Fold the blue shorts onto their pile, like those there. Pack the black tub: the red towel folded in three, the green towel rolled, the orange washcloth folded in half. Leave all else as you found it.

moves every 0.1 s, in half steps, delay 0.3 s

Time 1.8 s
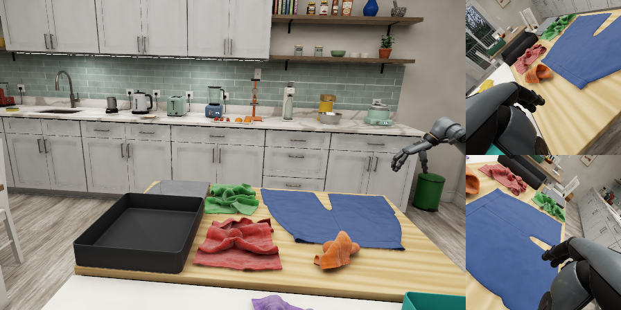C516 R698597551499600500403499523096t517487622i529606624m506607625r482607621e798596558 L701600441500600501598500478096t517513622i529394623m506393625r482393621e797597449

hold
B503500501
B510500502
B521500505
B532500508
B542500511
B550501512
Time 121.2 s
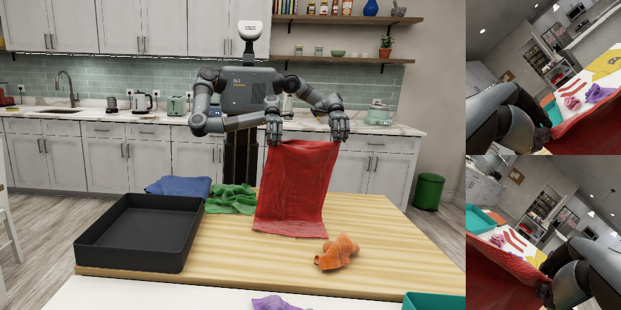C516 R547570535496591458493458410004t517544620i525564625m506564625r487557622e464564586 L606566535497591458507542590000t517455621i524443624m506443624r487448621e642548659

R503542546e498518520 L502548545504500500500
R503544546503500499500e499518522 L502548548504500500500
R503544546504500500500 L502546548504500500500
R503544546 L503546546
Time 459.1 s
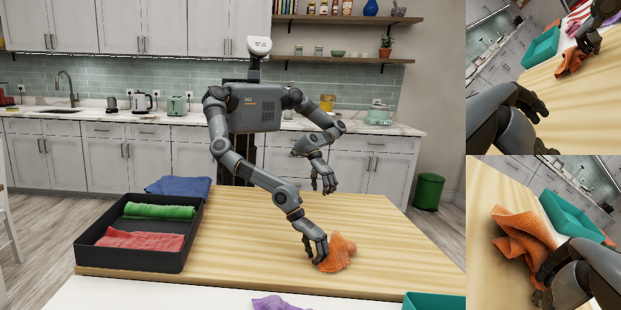C516 R576647462510599492572487432014t517533623i525562624m506563625r486561621e493582544 L599622542504600492457509590050t517486624i527420625m506420625r484419621e643573639

R498508499t502515495i499492498m500496498
R497508501t500494502i500502501m500501501r500502500
Rt499495502i500501501m500500501r500499500
Rt500499501i500499500m500499501
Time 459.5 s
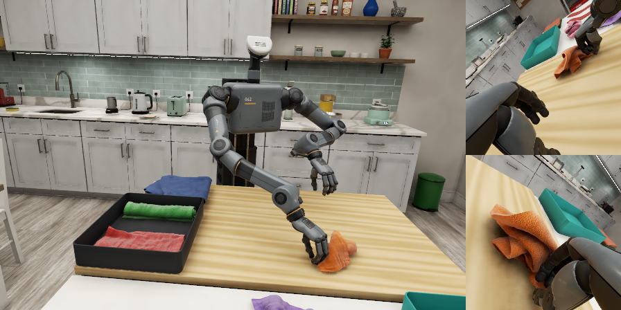C516 R576647461510599492572487432003t517541621i525559624m506561624r486558621e493582544 L599622542504600492457509590050t517486624i527420625m506420625r484419621e643573639

Rt499495501i500502501m500500501r500502500
Rt500496501r500499500
R500508500t500500501i500499500m500499499r500497500
Rt500499501i500500501m500498500r500499500
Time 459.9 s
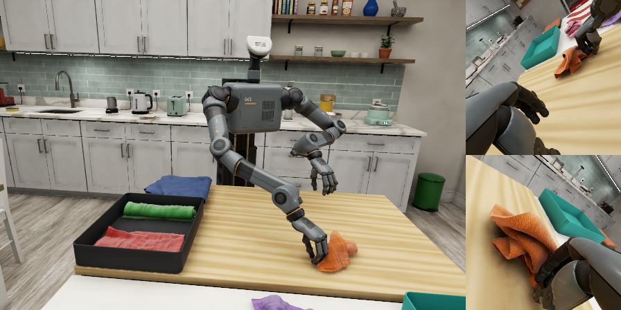C516 R576647461510599492572487432003t518540622i525559624m506559624r486558621e493582544 L599622542504600492457509590050t517486624i527420625m506420625r484419621e643573639

R501508498t500501500i500501500m500499500r500497500
Rt500507498i500497499m500497499r500497500
Rt500501500i500501501m500499500r500499500
Rt500505499i500498500m500499500r500498500
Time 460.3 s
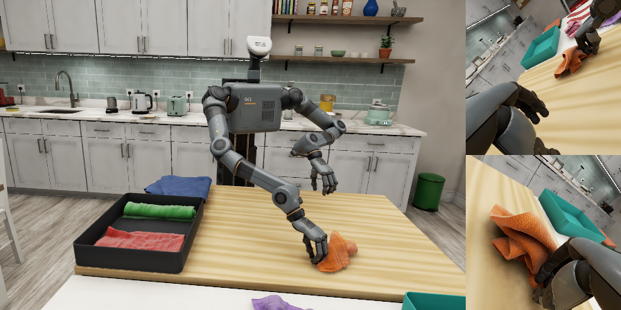C516 R576647461510599492572487432005t517537623i524558624m506558624r487557621e494581544 L599622542504600492457509590050t517486624i527420625m506420625r484419621e643573639

Rt501509496i500495498m500498499
R500508500t502515494i499492497m500496498r500498500
hold
R497506501t501508497
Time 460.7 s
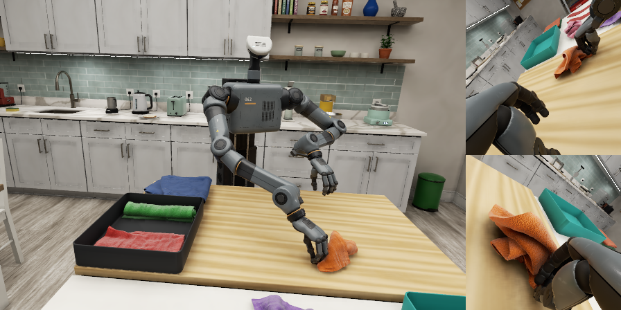C516 R576647461510599492572487432001t517539623i524556624m506557624r487555621e494581544 L599622542504600492457509590050t517486624i527420625m506420625r484419621e643573639

hold
hold
R497508501
hold
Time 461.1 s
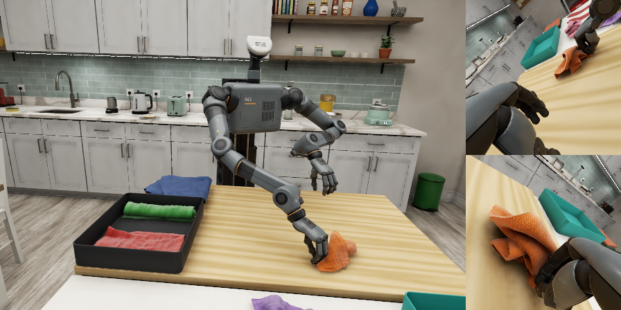C516 R577647461510599492572487432000t517547620i524555623m506555623r487553621e494581544 L599622542504600492457509590050t517486624i527420625m506420625r484419621e643573639

hold
R495498504
R489486510501502503500
R485474514
R483462518499504502500
R485460521497506501500
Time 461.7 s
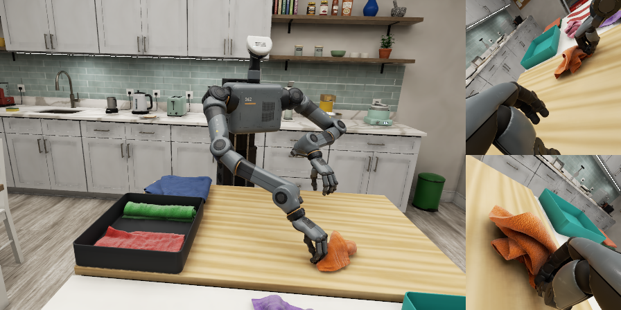C516 R576646462509599492572488431000t516547620i524555624m506555623r487553621e491582544 L599622541504600492457509590050t517486624i527420625m506420625r484419621e643573639

R488470521t501494504i500498501m500498502r500496500
R494486510
R501496503t501496503i500497501m500497501r500495500
Rt501501500i500497499m500499499r500501500
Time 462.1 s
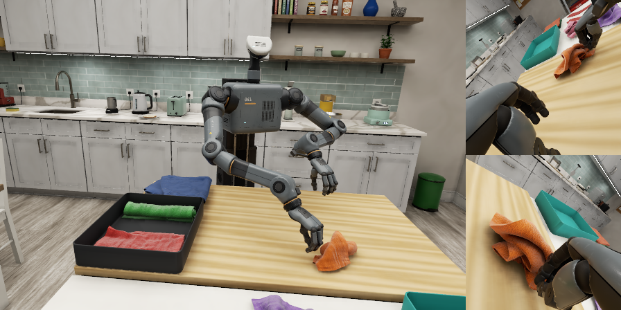C516 R572638466508599490570487429000t516546621i524555624m506555624r487552621e483585546 L599622542504600492457509590050t517486624i527420625m506420625r484419621e643573639

Rt501504499i500496499m500498499
R500500500r500503500
Rt500503499
hold
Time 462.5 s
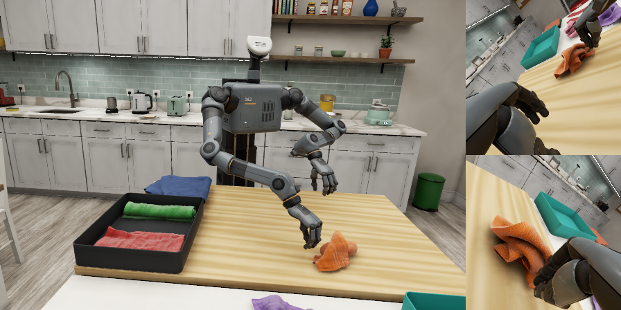C516 R572638466508599491570488429000t517543623i524554625m506553624r487550621e483585546 L599622541504600492457509590050t517486624i527420625m506420625r484419621e643573639

R499498502t500500499i500499499m500501500r500502500
Rt500497500i500501499m500503500r500504500
R497498501t500491500i501507499m500508500r499508500
R497498501502500501500t500495501i500503500m500504500r500504500
R499498502t500491500i501507500m500507500r499508500
R499496502502500501500t500496500i500504500m500503500r500504500
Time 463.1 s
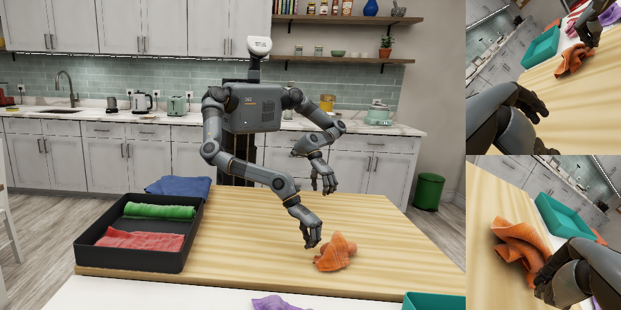C516 R572638467508599491570488429000t516541623i524554624m506554624r487554621e483585546 L599622541504600492457509590050t517486624i527420625m506420625r484419621e643573639

Rt500492500i501508500m500508500r499508500
R497496501t500497500i500503500m500503500r500503500
R499496502502500501500t500493500i501507500m500507500r499507500
R499498502t501497500i500503500m500503500r500503500
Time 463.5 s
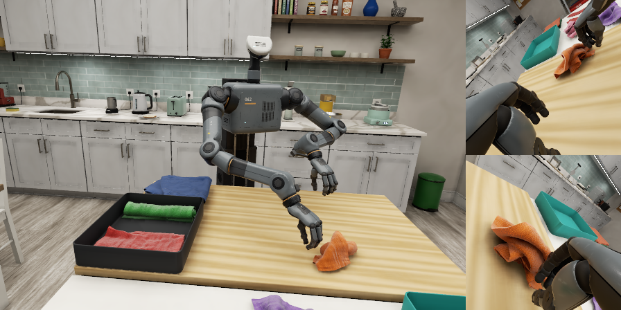C516 R572637467507599492570489429013t516532623i525561624m506561624r486562621e482585546 L599622541504600492457509590050t517486624i527420625m506420625r484419621e643573639

R499498502t501492500i501508500m500508500r499507500
R496498502t500497500i500503500m500503500r500503500
R497498501502500501500t500492500i501507500m500507500r499507500
R499498502t500497500i500502500m500502500r500503500
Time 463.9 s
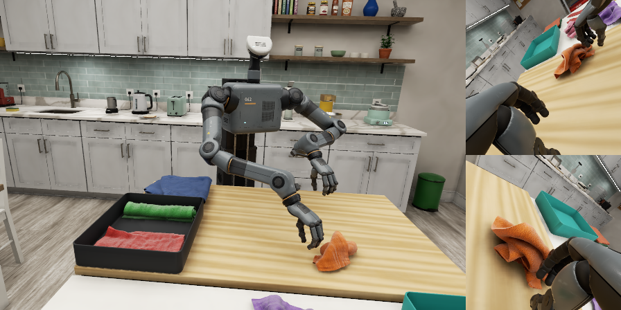C516 R572637467507599493570490429025t517526623i525568624m506568624r486568621e482585546 L599622541504600492457509590050t517486624i527420625m506420625r484419621e643573639

R499496502t500492500i501507500m500507500r499507500
Rt500497500i500503500m500503500r500503500
Rt500495500i500505500m500505500r500505500
Rt500497500m500503500
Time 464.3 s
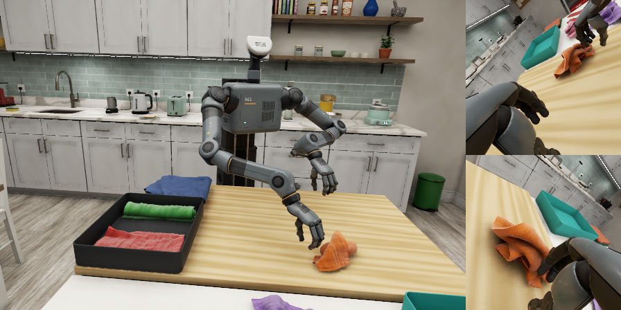C516 R571636468507600493570491429038t517520623i526574624m506574624r485574621e482585545 L599622541504600492457509590050t517486624i527420625m506420625r484419621e643573639

hold
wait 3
R499498502502500501500
L502500497
R496496502 L506498482500496500500
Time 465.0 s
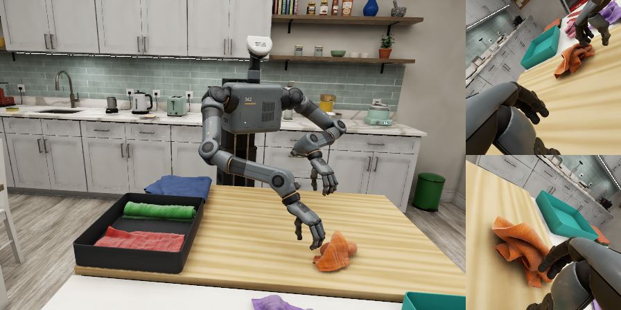C516 R571636468506600493570491429050t517514623i527579624m506580625r484580621e481585545 L599622541504600492457509590050t517486624i527420625m506420625r484419621e643573639

R492494502500502500500 L513496466500490500500r500501500
R486492504500504500500 L518496450500486500500i500501500
R485490505500506500500 L518496441500486500500
R485490505 L519496439500484500500t500499500m500501500r500501500
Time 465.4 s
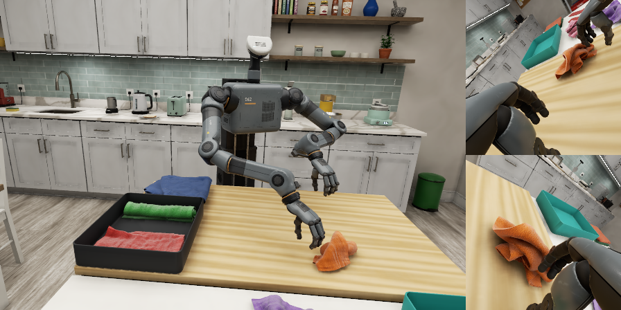C516 R570635468506600494570491429050t517514623i527579624m506580625r484580621e481585546 L601622538504600492454509588050t517486624i527420625m506420625r484419621e642574636

R484488504500504500500 L519498439500484500500e483504446
R483488506500506500500 L517500440500484500500t500495500i500503500m500502500e481500445
R483490509502506501500 L515500439500486500500t500499500i500501500m500501500r500501500
R483492509502506501500 L514500441500486500500
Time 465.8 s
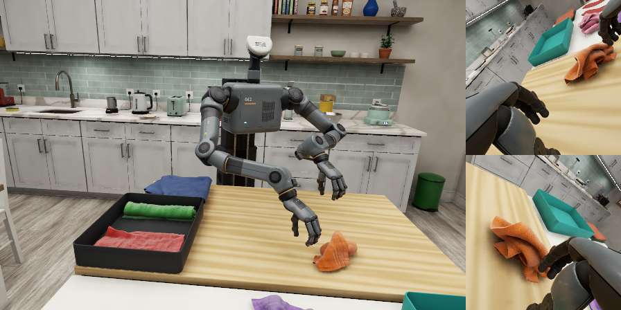C516 R567633469506600494567491426050t517514623i527579624m506580625r484580621e477586547 L605621525505600494444508582049t517486624i526421625m506421625r484420621e638576625

R482490508 L514500441500486500500
R482490508500504500500 L514502441500486500500
R482490508500506500500 L514502441500486500500
R482490508500508500500 L511504442499486502500
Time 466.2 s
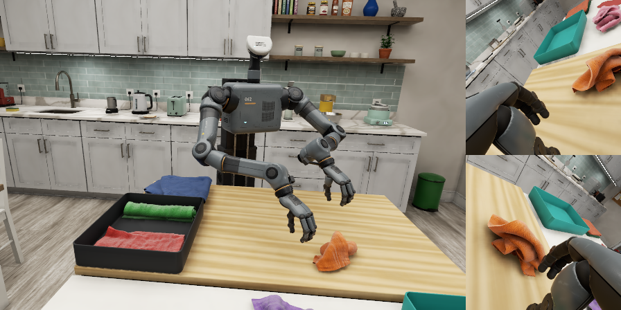C516 R564631471505600494564492424050t517514623i527579624m506580625r484580621e475586548 L607622514505600495436507577046t517484624i526422625m506422625r485421621e634576617

R481490509500506500500 L509506441497486501500e470488448
R481490509500506500500 L508508442498486499500
R481490509500506500500 L507510441500488500500
R480490511500508500500 L505514440501488503500
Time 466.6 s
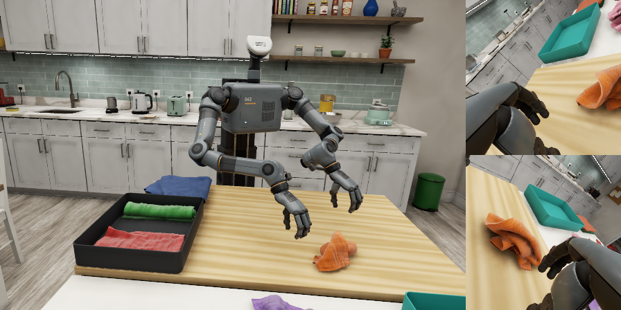C516 R559628473505600493560491421050t517514623i527579624m506580625r484580621e470588550 L610623499504600496428506569047t517485624i526422625m506422625r485421621e626575603

R479490513502508501500 L505516440499488502500
R477492512502508501500 L503520439500488500500
R478492510499506502500 L500522440500488500500
R481494509500506500500 L500518444499490502500
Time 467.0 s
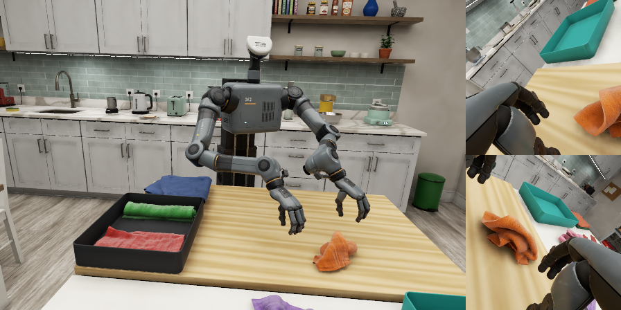C516 R555627475505600493556492418050t517514623i527580624m506580625r484580621e466589552 L611626487504600497421505562047t517485624i526422625m506422625r485421621e615572591

R483492509500506500500 L498518455499492502500
R486494508 L499516467500494500500
R493496505500502500500 L501506478498496499500
R496500502 L502496489
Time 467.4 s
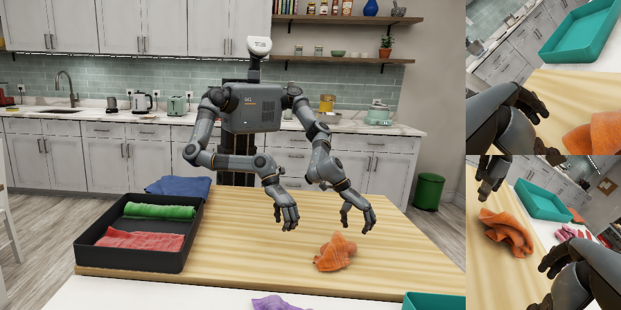C516 R550625477505600493552492415050t517514623i527580624m506580625r484580621e463590555 L611631475503600499417503555047t517485624i526422625m506422625r485421621e598566579

R499500502
hold
hold
hold
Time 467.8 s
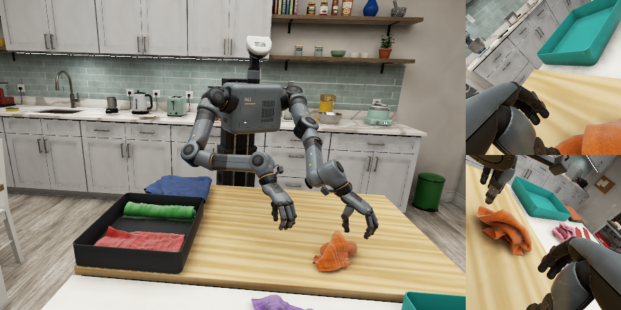C516 R549625478505600493551491414050t517514623i527580624m506580625r484580621e462590555 L611632472503600498416503554047t517485624i526422625m506422625r485421621e586562575

hold
R500498500 Le505502499
Re499504495 Le520510502
Re498512492 Le535520504
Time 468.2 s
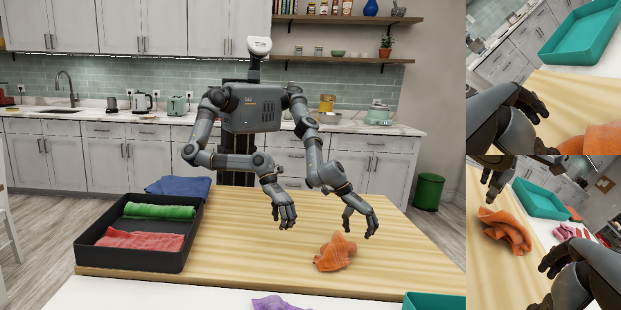C516 R549625478505600493551492414050t517514623i527580624m506580625r484580621e462590555 L611632472503600498416504554047t517485624i526422625m506422625r485421621e587562575

Re498520492 Le538528506
Re499526490 Le536532505
Re500528488 Le532532505
Re500530488 Le529532503
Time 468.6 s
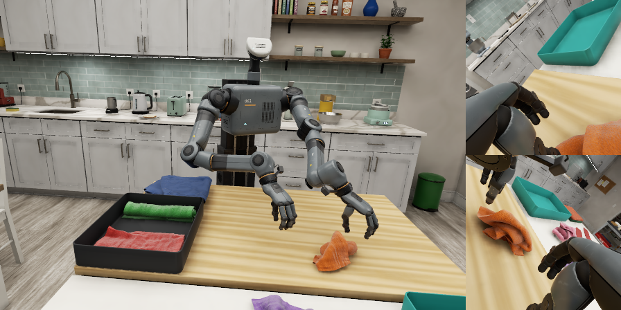C516 R549625478505600493551492414050t517514623i527580624m506580625r484580621e461593554 L611632472503600498416504554047t517485624i526422625m506422625r485421621e592566576

Re502530489 L499500502e524532502
Re502528489 Le518528501
Re502524489 Le513524501
R500500500e503518490 Le510518499
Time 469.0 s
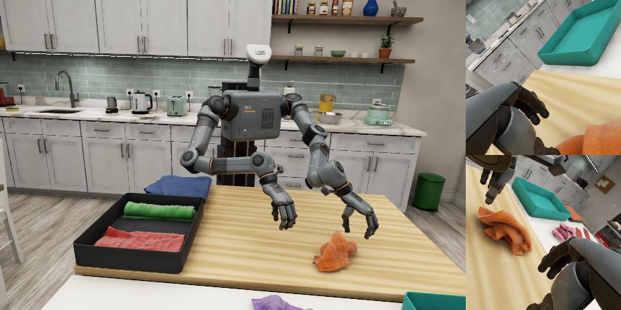C516 R549624478505600493551492414050t517514623i527579624m506580625r484580621e461599552 L611632472503600498416504554047t517485624i526422625m506422625r485421621e599573577

Re501514494 L500500500e507512500
Le503506499
R500500500
hold
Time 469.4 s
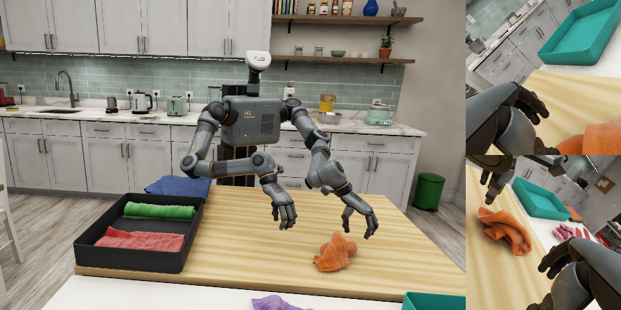C516 R549624478505600493551492414050t517514623i527580624m506580625r484580621e461603551 L611632472503600498416504554047t517485624i526422625m506422625r485421621e601577577

hold
L498508499
L497514498502504501500
L496518495502506501500
L497520494500506500500
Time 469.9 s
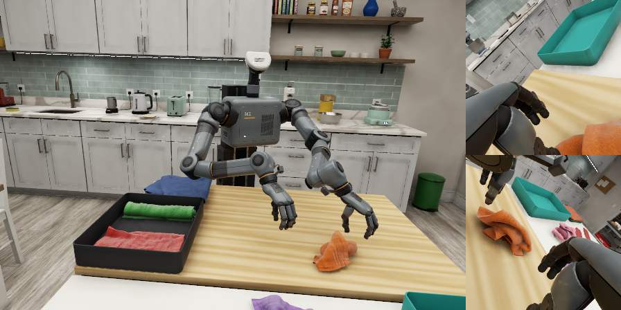C516 R549624478505600493551492414050t517514623i527580624m506580625r484580621e461603550 L611632472503600498416504554047t517485624i526422625m506422625r485421621e601577577

L496522495499506502500
L496522495501506503500
L498524499
L500522500
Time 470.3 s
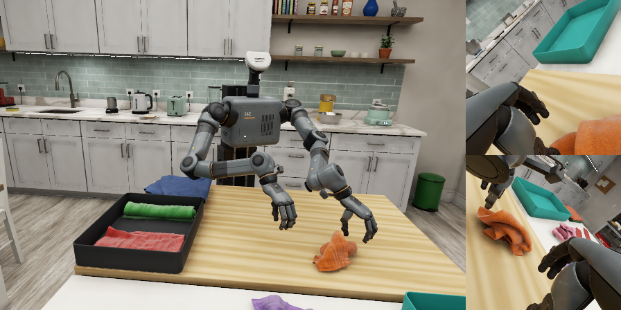C516 R549624478505600493551492414050t517514623i527580624m506580625r484580621e461603550 L610636471502600498418503557047t517485624i526422625m506422625r485421621e598578577

L500524500502500501500
L498524499
L501520498
L501518498499500502500
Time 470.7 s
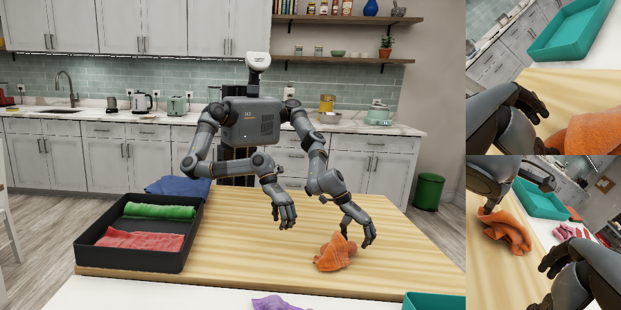C516 R549624478505600493551492414050t517514623i527580624m506580625r484580621e461603550 L610641471501600499419501559047t517485624i526422625m506422625r485421621e594578576

L500514500
L502508501
hold
hold
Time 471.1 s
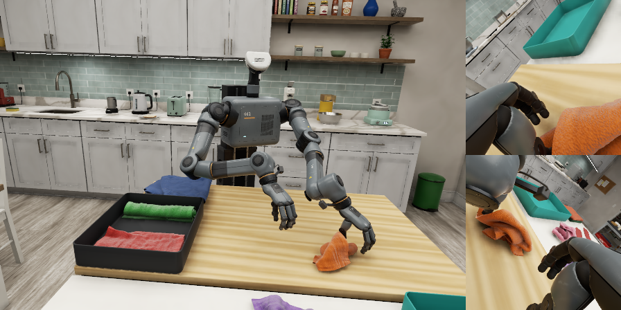C516 R549624478505600493551492414050t517514623i527580624m506580625r484580621e461603550 L610646471500600500419500559047t517485624i526422625m506422625r485421621e589578575

L500500500
hold
hold
hold
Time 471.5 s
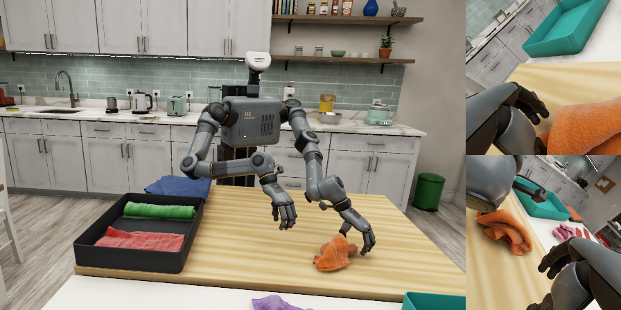C516 R549624478505600493551492414050t517514623i527580624m506580625r484580621e461603550 L610646471500600500419500559047t517485624i526422625m506422625r485421621e588578575

hold
L497500501
hold
L500502500
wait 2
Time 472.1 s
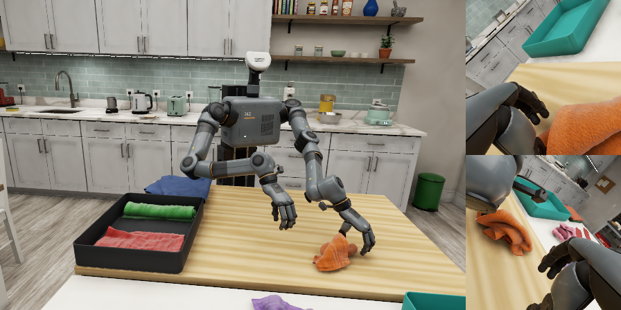C516 R549624478505600493551492414050t517514623i527580624m506580625r484580621e461603550 L609647471500600500419500559047t517485624i526422625m506422625r485421621e588578575

hold
hold
L500502500
L500504500
L498506499
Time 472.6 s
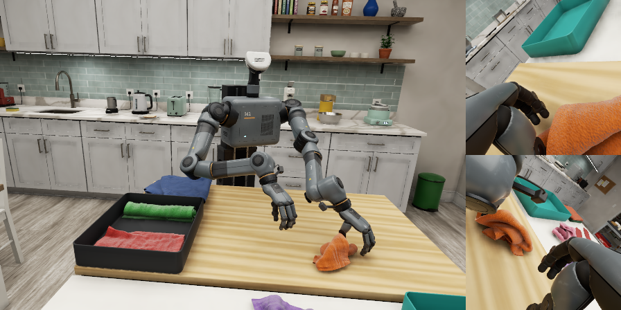C516 R549624478505600493551492414050t517514623i527580624m506580625r484580621e461603550 L610647471500600500419500559047t517485624i526422625m506422625r485421621e587577575

L500506500
L502506501
L500506500t500498500i500502500m500501500r500505500
L500506500t500492499i500505499m500503499r501507500
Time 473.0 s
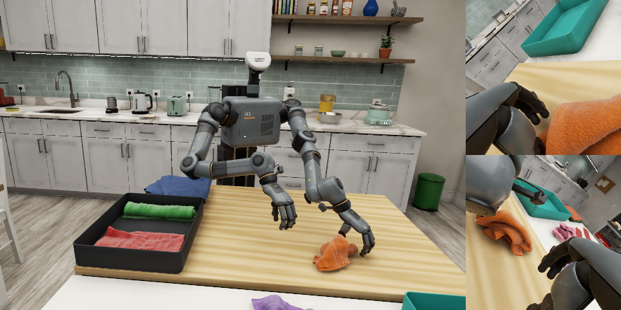C516 R549624478505600493551492414050t517514623i527580624m506580625r484580621e461603550 L609648471500600499419500559047t517485624i526422625m506422625r485421621e585577574

L500504500t500497500i500502500m500501500r500504500
L500504500t500492499i500505500m500503500r500504500
L501506498t500501500i500499500m500499500r500500499
Re501500498 L501506498t500496500i500503500m500502500r500503500e512478491
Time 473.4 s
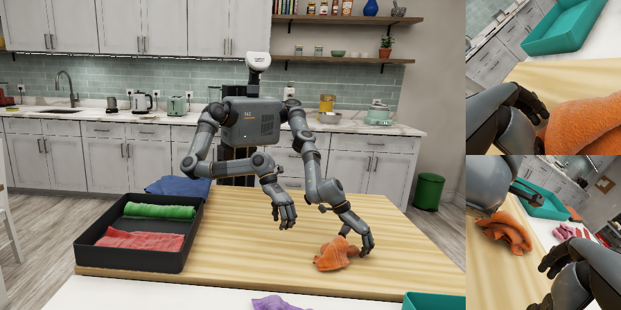C516 R549624478505600493551492414050t517514623i527580624m506580625r484580621e461603550 L609649471500600499419500559039t517480623i526425624m506424624r485427621e585577574

L500506500t500501500i500501500m500502500r500499500
L509508505t500497500i500502500m500501500r500503500
Lt500490498i500506499m500503499r500503500
Lt501486497i499508498m500504499
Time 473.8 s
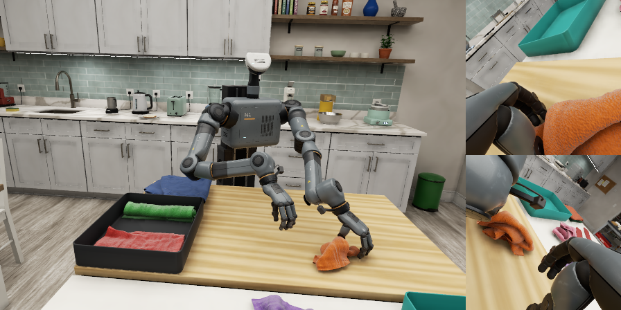C516 R549624477505600493551491414050t517514623i527580624m506580625r484580621e461603550 L608650470500600499420501560035t517477623i526427625m506425624r485429621e586575573

L502504501t501490498i500506499r500502500
L501504503t500498500i500502500m500502500r500503500
L501504503t499503502i500499501r500503500
Lt499504502r500503500
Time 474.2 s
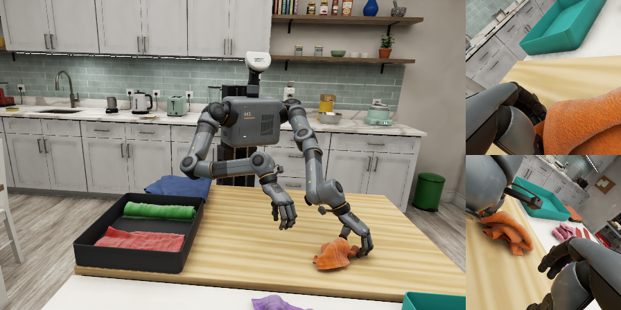C516 R549624478505600493551492414050t517514623i527580624m506580625r484580621e461603550 L609651471500600500419500559021t518468621i525434623m506428624r485431621e587574573

Lm500501501r500502500
L499506502502500501500t499504501r500502500
L499506502t499504501r500502500
Lm500501500
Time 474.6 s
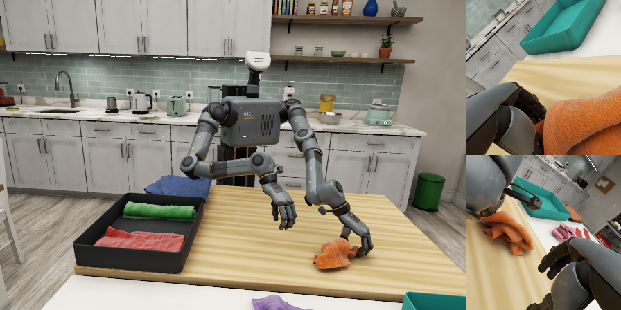C516 R549624478505600493551491414050t517514623i527580624m506580625r484580621e461603550 L609651471500600499419500559019t518467622i525433624m506430624r486435621e587575573

Lt499505501
Lt499507501i500499500r500497500
Lt499509501i500497500m500499500r499494500
Li500496500r499493500
Lt499508501
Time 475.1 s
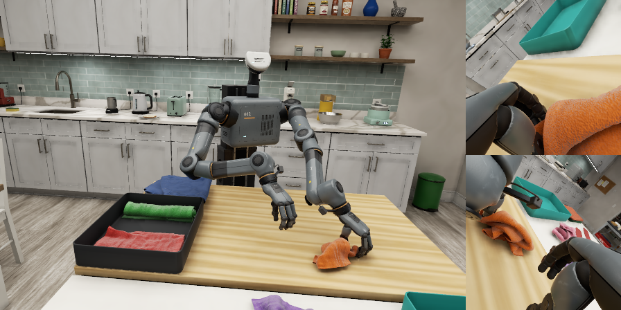C516 R549624478505600493551492414050t517514623i527580624m506580625r484580621e461603550 L609651471500600500419500559020t518468622i525433624m506431624r486437621e587574573

Lt499508501
Lt500508501
Lt500508501
hold
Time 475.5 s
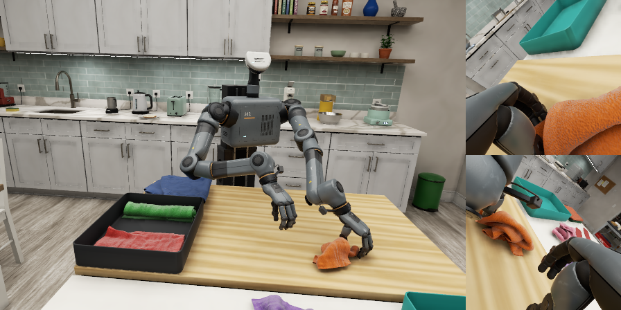C516 R549624478505600493551492414050t517514623i527580624m506580625r484580621e461603550 L610651471500600500419500559028t517474623i526429624m506430625r485429621e587574573

Lt500506501
Lt500503501i500499500r500502500
L496506500t500495500i500502500m500502500r500505500e496492500
Lt501489498i500505499m500503499e498486496
Lt502484496i499508498m500505498
L502506501t502488497i500506499m500504499r500503500
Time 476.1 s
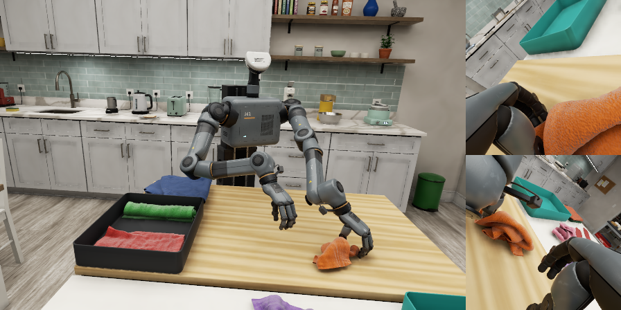C516 R549624478505600493551492414050t517514623i527580624m506580625r484580621e461603550 L610651471499600500419499559031t517477623i526429624m506430625r485430621e587573573

Lt500497500i500501500m500502500
Lt499504502r500503500
Lt499505502i500498501m500500501
Lt499506502m500499501r500500499
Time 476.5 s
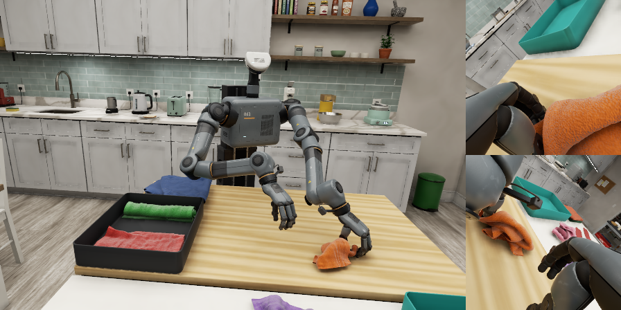C516 R549625478505600493551492414050t517514623i527580624m506580625r484580621e461604550 L609651471499600500419499559011t518463620i525436623m506435623r486435621e587572573

Lt499508502i500499501r500497500
L497504501
L497504501t499505502m500502501r500499500e492506502
Lt500501501m500501500r500504500e495502501
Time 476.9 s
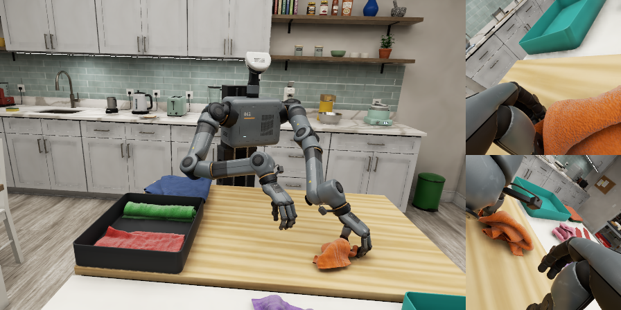C516 R549624478505600493551492414050t517514623i527580624m506580625r484580621e461604550 L609651471500600500419500559016t518467622i525434624m506434624r486436621e587572573

Lt500493498i500504499m500503499
Lt501486496i499509498m500504498r500504500
Lt501489497i499507499
Lt501490497i500505499m500503499e506496501
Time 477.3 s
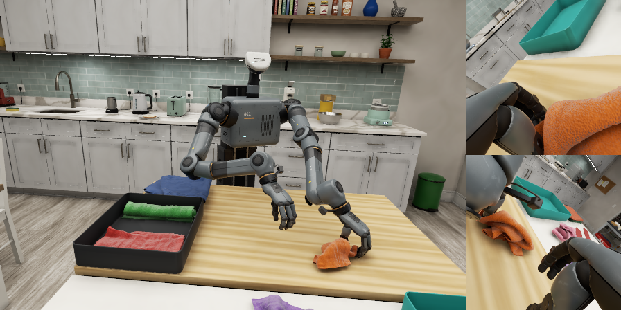C516 R549624478505600493551491414050t517514623i527580624m506580625r484580621e461604550 L609651471500600500419500559016t517467623i525435624m506436624r486438621e587572572

Li500505499m500503500r500502500
L499502502t501491497m500503499
Li500506498m500504499r500502500
Lt501491497r500502500
